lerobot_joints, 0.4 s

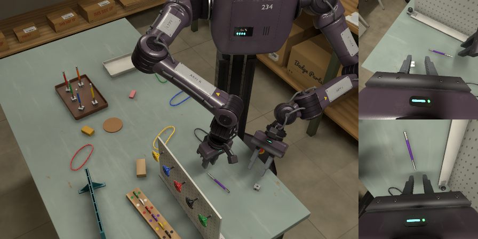R joints 93 27 -116 94 -76 0 124, 455 -165 75, -7 -17 -98, 53 -84 11, 23. L joints 31 35 -56 108 -37 -45 70, 503 -9 97, 52 -44 -73, -61 -79 4, 35. Torso joints 770. Base. Camera 1289 -278 1191, -68 1 -73, 3 100 -1
{"right_j1.pos": 92.6, "right_j2.pos": 27.0, "right_j3.pos": -115.8, "right_j4.pos": 93.6, "right_j5.pos": -75.8, "right_j6.pos": 0.4, "right_j7.pos": 124.2, "right_grip.pos": 21, "left_j1.pos": 31.3, "left_j2.pos": 34.6, "left_j3.pos": -55.9, "left_j4.pos": 108.3, "left_j5.pos": -37.4, "left_j6.pos": -44.6, "left_j7.pos": 69.9, "left_grip.pos": 32, "t1.pos": 770.1, "forward.pos": 0.0, "left.pos": 0.0, "turn_left.pos": 0.0}

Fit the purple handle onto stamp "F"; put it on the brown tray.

{"right_j1.pos": 91.4, "right_j2.pos": 4.7, "right_j3.pos": -126.5, "right_j4.pos": 62.5, "right_j5.pos": -72.3, "right_j6.pos": 21.8, "right_j7.pos": 108.0, "right_grip.pos": 21, "left_j1.pos": 29.5, "left_j2.pos": 35.0, "left_j3.pos": -59.9, "left_j4.pos": 105.8, "left_j5.pos": -29.0, "left_j6.pos": -48.9, "left_j7.pos": 67.5, "left_grip.pos": 32, "t1.pos": 770.1, "forward.pos": 0.2, "left.pos": 0.0, "turn_left.pos": 0.0}
